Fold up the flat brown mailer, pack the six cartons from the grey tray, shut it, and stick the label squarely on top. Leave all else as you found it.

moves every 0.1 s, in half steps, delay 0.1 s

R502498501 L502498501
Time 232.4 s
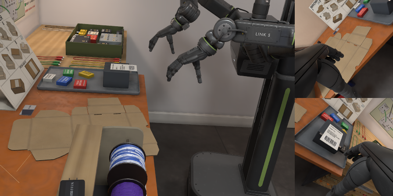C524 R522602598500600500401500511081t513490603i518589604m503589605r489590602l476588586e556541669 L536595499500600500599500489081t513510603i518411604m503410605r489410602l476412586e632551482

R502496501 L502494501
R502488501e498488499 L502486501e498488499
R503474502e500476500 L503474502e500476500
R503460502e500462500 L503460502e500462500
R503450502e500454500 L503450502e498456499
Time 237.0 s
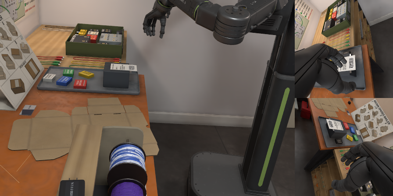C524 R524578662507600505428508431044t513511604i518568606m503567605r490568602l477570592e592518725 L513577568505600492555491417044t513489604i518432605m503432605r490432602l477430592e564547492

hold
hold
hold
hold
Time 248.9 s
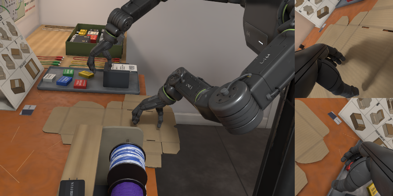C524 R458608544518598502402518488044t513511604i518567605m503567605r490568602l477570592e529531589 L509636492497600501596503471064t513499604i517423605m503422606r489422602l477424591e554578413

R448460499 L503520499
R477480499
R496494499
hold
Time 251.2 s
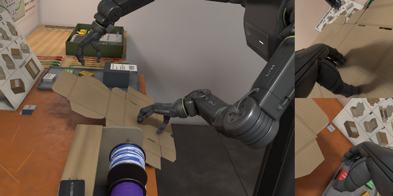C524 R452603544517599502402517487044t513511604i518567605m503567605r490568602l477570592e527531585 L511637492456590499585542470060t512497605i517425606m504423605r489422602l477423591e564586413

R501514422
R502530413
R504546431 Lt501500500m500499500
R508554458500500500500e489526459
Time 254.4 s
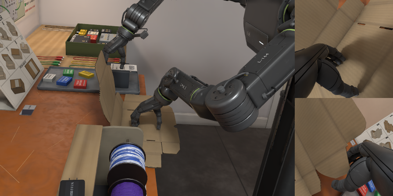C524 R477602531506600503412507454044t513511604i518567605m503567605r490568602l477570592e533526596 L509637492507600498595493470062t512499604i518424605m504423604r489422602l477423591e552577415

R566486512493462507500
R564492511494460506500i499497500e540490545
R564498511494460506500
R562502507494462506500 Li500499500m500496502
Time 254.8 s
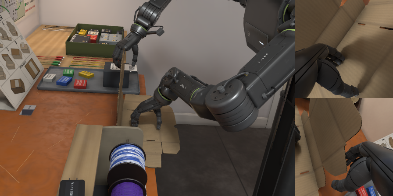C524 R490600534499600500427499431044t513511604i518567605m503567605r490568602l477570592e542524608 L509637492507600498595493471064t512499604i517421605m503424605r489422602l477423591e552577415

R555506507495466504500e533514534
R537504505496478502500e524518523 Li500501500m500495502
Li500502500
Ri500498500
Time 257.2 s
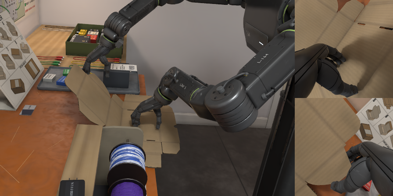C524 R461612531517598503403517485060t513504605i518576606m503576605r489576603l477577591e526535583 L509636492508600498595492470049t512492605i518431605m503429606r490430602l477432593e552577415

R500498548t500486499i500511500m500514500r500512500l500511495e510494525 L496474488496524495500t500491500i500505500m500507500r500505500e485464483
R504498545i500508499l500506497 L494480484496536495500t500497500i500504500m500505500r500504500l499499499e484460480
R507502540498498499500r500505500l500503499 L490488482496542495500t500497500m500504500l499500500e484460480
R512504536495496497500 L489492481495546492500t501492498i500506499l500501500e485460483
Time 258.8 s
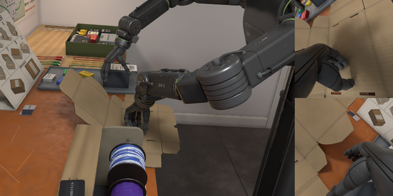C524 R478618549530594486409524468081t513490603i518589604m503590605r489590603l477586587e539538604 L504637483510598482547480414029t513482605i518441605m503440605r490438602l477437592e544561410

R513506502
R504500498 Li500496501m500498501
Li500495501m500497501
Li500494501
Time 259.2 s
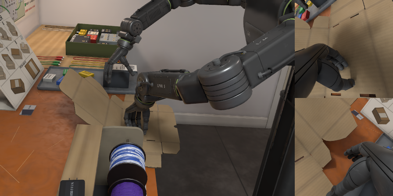C524 R481619549533593483410525465081t513490603i518589604m503590605r489590603l477586587e541540606 L504637483510598483547480414028t513482605i518442604m504441605r490438602l477437592e544562411

Lm500496501
Li500493502
R499500497
R499500494 Li500492502m500495502
hold
Li500491502
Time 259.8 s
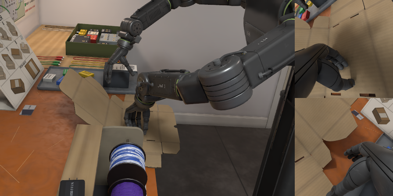C524 R481619549533593483410525465081t513490603i518589604m503590605r489590603l477586587e541540606 L504637483510598483547481414029t513482605i517442605m504440605r490438602l477437592e545562410

hold
Li500490502
hold
L503516495i501489501m499495501
L503520495
hold
R500500500 Li500488501
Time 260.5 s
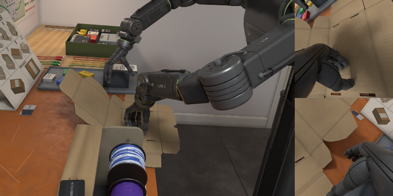C524 R481619549533593483410525465081t513490603i518589604m503590605r489590603l477586587e541540606 L504637483510598484547481414029t513482605i518442605m503440604r490438602l477437592e545562410

hold
Li500487502m500495503
Li501486502
Lm500494503
R501514496 Li500485502
R498538492e486514481
R497560486 Li500484502
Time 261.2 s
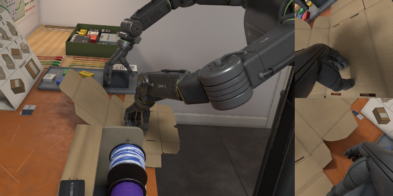C524 R481620549533593483410525465081t513490603i518589604m503590605r489590603l477586587e541540606 L504637483510598484547481414029t513482605i518441605m503439605r490438602l477437592e545562410

R495570482 Li500484501
R501564477 Li500483501
R509542472 Lm499494502
R522518474 Li500482500
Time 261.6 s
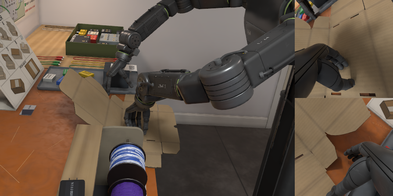C524 R481632545533593483410526465081t513490603i518589604m503590605r489590603l477586587e537547600 L504637483510598484547481414029t513482605i518441605m503439605r490438602l477437592e545562410

R534500481
R544492491 Li500482500
R549488494 Li500481501
R551488495e515482524
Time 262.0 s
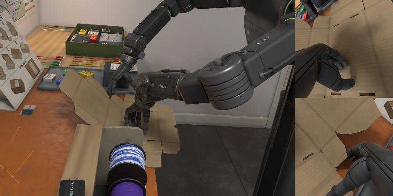C524 R487632543532593483410525465081t513490603i518591603m503590605r489590603l477586587e538545602 L504637483510598484547481414030t513482605i518440605m503439605r490438602l477437592e545562410

R552488493
R549490491i500497501 Lm500494503
R548490486 Li501481501
R545494479i500497501 Li501480501m500494503
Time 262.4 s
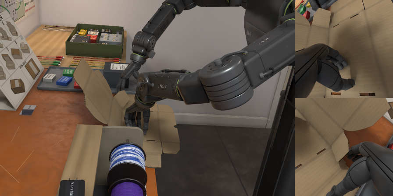C524 R496630541532593483410525466081t513490603i517590604m503590605r489590603l477586587e542543606 L504637483510598484547481414030t513482605i518440605m503439605r490438602l477437592e545562410

R540494469i501498501
R531492460
R522488455
R512488453 Li500479500
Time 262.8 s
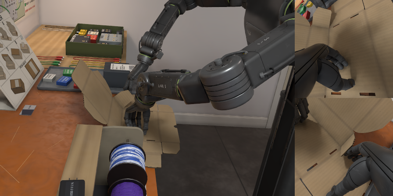C524 R503628535532593483410525465081t513490603i518588605m503590605r489590603l477586587e542544607 L504637483509598484547481414030t513482605i518440605m504439605r490438602l477437592e545562410

R503490452i501500500
R491492451e471500467
R483494453
R482496462i501502499
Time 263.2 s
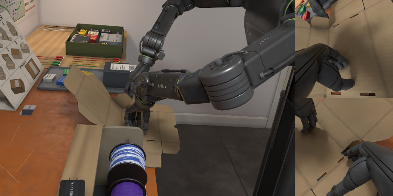C524 R502626528533593483410526465081t513490603i518587605m503590605r489590603l477586587e539544603 L504637483509598484547481414030t513482605i518440605m503439605r490438602l477437592e545562410

R486498477 Li500478500
hold
Ri501505498
hold
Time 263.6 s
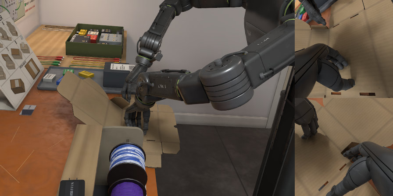C524 R501626524533593483410526465081t513490603i518585605m503590605r489590603l477587586e536544599 L504637483509598484547481414030t513482605i518440605m503439605r490438602l477437592e545562410

Ri500506498
Ri500507498 Li500477500
hold
R499502502i500504498 Li500477499
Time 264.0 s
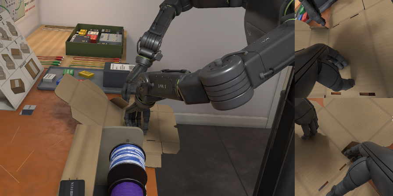C524 R501626524533593483410525465081t513490603i518590604m503590605r489590603l477587586e536544599 L504636483509598484547481414031t513482605i518440605m503438605r490438602l477437592e545562410

R498504503 Lm499495502
hold
hold
hold
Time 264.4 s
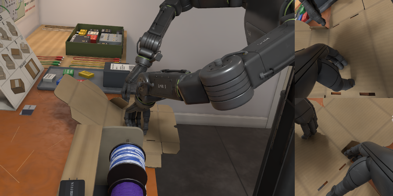C524 R500626524533593483410525465081t513490603i518589604m503590605r489590603l477587586e536544599 L504637483509598484547481414031t513482605i517438605m503439605r490438602l477437592e545562410

R512500529t500502501i500499500m500497500r500498500l500497501
R527498558t500508501i500492501m500492500r500492500l500493504
R545492577t500512501i500488501m500488500r500489500l500489505 Li500479500
R560482577t500511501m500488500r500490499l500489503
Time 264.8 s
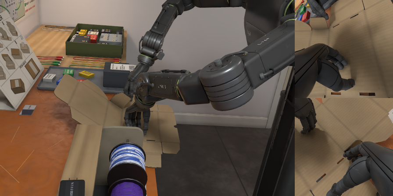C524 R503626530532593483410525465077t513494604i517582606m503584605r489584603l477581589e539544603 L504637483509598484547481414032t513482605i517438605m503438605r490438602l477437592e545562410

R587470561i500495498m500488500r500489499l500490502 Li501480500m500495502
R610464541500498500500t500504499i500493499m500490500r500489500l500496500e579480566
R611468517498496506500t500503498i500496500m500495500r500495500l500499500 Li501480501
R595478500497494515500t500507499i500495500m500497500r500496500
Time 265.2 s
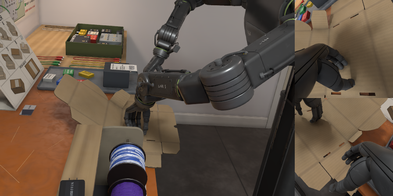C524 R519621540531593483409524465054t513504605i517572605m503570605r489570602l477570592e552541616 L504637483510598484547481414032t513482605i518438605m504439605r490438602l477437592e545562410

R567494482492492526500t500502500i500497500m500498500 L504522498i501481501m499496502
R543508471490490537500t501515499i500489499m500494499
R528516464487488542500t500501500i500499500m500499500
R523520460488488544500t501515498i500493499m500497499 Lm500496501
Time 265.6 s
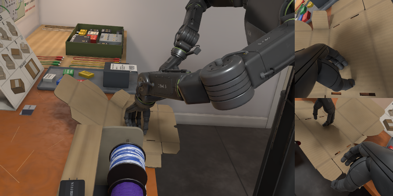C524 R530620537515597481409506460038t513514605i517564605m503565605r490568602l477570592e562544621 L504636483509598484547481414031t513482605i517439606m503438606r490438602l477437592e545562410

R522520459487488546500t499496500i500504500m500503500
R521520461487486546500m500502500
R521522461487486546500e518558488 Li501481499m500496500
R521522461487488546500t500497500e515558484
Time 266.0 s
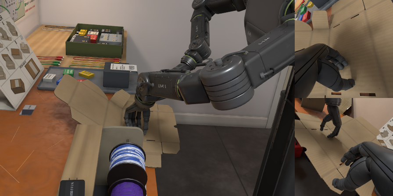C524 R533623530490596473414478453042t512513604i517567605m503567605r490568602l477570592e565553621 L504636483509598484547482414031t513482605i518439606m503439606r490438602l477437592e545562410

R521522461485488548500e513560480
R521524461487488549500 Lm500497501
R522528459487486549500
R517534456488488544500
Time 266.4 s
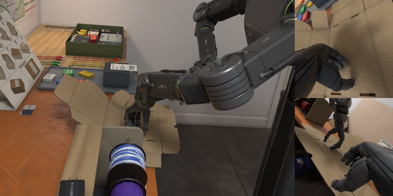C524 R536628522462585463431448450044t512511604i517568605m503567605r490568602l477570592e569567616 L504637483509598484547481414031t513482605i518439605m503438605r490438602l477437592e545562410

R506552451491490532500
R492566450494494520500
R491552463
R493528481 Li501482501
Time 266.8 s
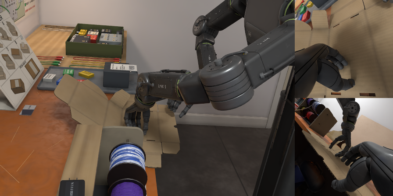C524 R536636514452577458442436450044t512511604i517568605m503567605r490568602l477570592e568576610 L504637483509598484547481414031t513482605i518438605m503438605r490438602l477437592e545562410

hold
R499500502500500500500
R499500502 Lm500498502
hold
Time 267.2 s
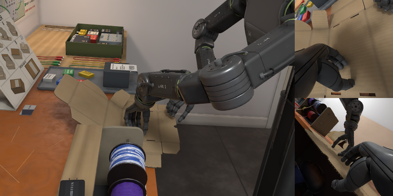C524 R536638513451576458443435450044t512511604i517568605m503567605r490568602l477570592e567579607 L504637483509598484547481414031t513482605i518438605m503438605r490438602l477437592e545562410

R497500501 Li500483502
R486502500e488496497
R471504500 Li500483501
R461500498
R461492498
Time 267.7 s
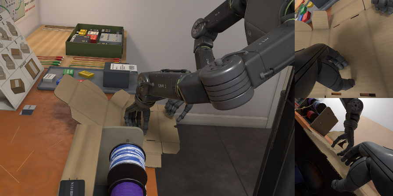C524 R533639513451576458443435450044t512511604i517568605m503567605r490568602l477570592e565578606 L504636483509598484547482414031t513482605i517439606m503439606r490438602l477437592e545562410

R471476498501500498500 Li501482500
R481462500502500497500
R479454499507500493500 Li501482500m499498500
R473452497512500489500
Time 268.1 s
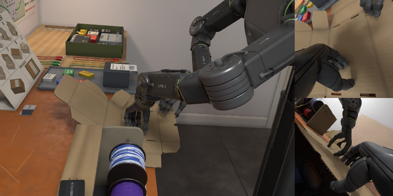C524 R529635513452577458442436449048t515507604i517568605m503567605r490568602l477570592e564576607 L504636483509598484547482414031t513482605i517439606m503439606r490438602l477437592e545562410

R467454495514500485500t497506500
R461458494515500484500t496508500e461458505
R456466495516498482500t495509500
R451472494516498482500t495510500 Lm500499500
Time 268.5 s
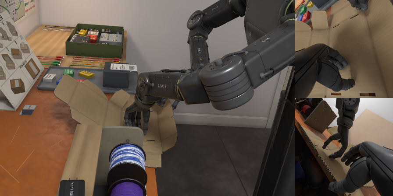C524 R523627513459584465436446445049t515506604i517568605m503567605r490568602l477570592e558569609 L504636483509598484547482414031t513482605i517439605m503438605r490438602l477437592e545562410

R447480494513498484500t495510499
R444486494509500489500t495511499 Li502483500
R444496497
R451502499t497511499 Lm501500501
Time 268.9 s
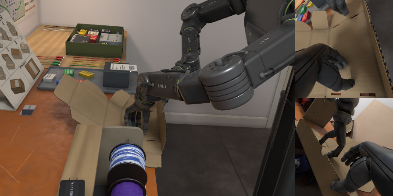C524 R515624512467590471432457441046t513509604i517568605m503567605r490568602l477570592e552564607 L504637483509598484547481414031t513482605i518439605m503438605r490438602l477437592e545562410

R477504499
R511502502498500503500e505502503
R547506509495500508500t497509499
R571512520490500512500 Li501483501
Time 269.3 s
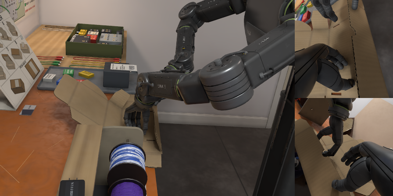C524 R512625512467590472432457441042t512513604i517568605m503567605r490568602l477570592e551564606 L503637483509598484547481414031t513482605i518439605m504439605r490438602l477437592e545562410

R576526538487500516500
R565536554485500516500t499500500
R536540566t499498501 Li500483501m500500501
R509536570496498502500t501494501e539482532
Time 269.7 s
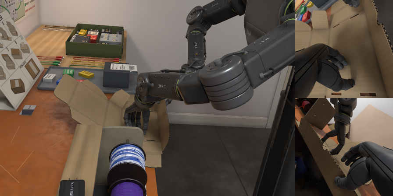C524 R524629519459584465437446445036t510519604i517568605m503567605r490568602l477570592e565568614 L503637483509598484547481414031t513482605i518439605m504439605r490438602l477437592e545562410

R490530570t502493500e523472527
R483526566504500498500t502495500e516474523
R488518547
Rt501499500
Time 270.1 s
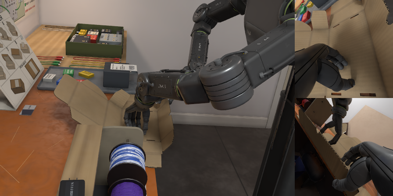C524 R523633530459584464437446444043t512512604i517568605m503567605r490568602l477570592e568564617 L503637483509598484547481414031t513482605i518439605m503439605r490438602l477437592e545562410

R498502506501500498500
Lm500499501
hold
R498498499
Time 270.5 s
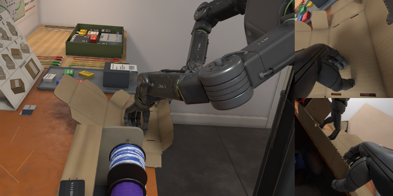C524 R523634533460585465436447444044t513511604i517568605m503567605r490568602l477570592e569563618 L503637483509598484547481414031t513482605i518439605m503439605r490438602l477437592e545562410

R486490496
R471480493 Li501483502
R459476493 Li501484502
R456476495
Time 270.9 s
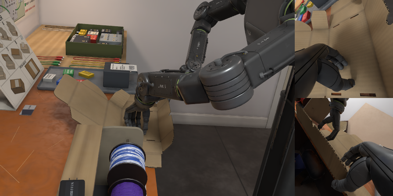C524 R521633532460585465436447444044t513511604i517568605m503567605r490568602l477570592e568563618 L503637483509598484547481414031t513482605i518439605m503439605r490438602l477437592e545562410

R451480494
R452484490 Li501483500
R453488481
R458488473t499502500
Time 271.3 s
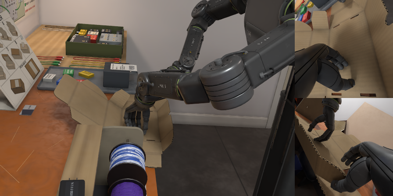C524 R513629531460585465436447444045t513510604i517568605m503567605r490568602l477570592e565562617 L503636483509598484547482414031t513482605i517440606m503439606r490438602l477437592e545562410

R469488463e465504477
R481488456t499502500e465504477
R496488452e468506476 Lm500499500
R506490451t499503500 Li501482500
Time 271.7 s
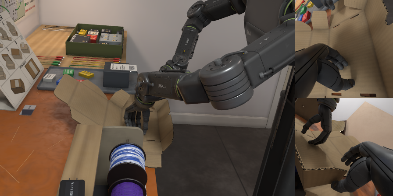C524 R506627526460585465436447444045t512510604i517568605m503567605r490568602l477570592e560563614 L503636483509598484547482414030t513482605i518440605m503439606r490438602l477437592e545562410

R515492452
R521496457t501503500
R518498469
hold
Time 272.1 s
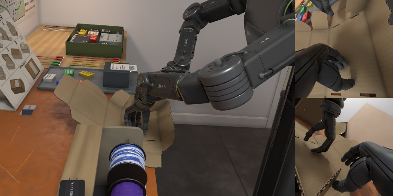C524 R508626517460585465437447444044t511511604i517568605m503567605r490568602l477570592e556565610 L503637483510598484547481414031t513482605i518439605m504439605r490438602l477437592e545562410

Rt502501500 Lm499500501
Rt503500501
hold
hold
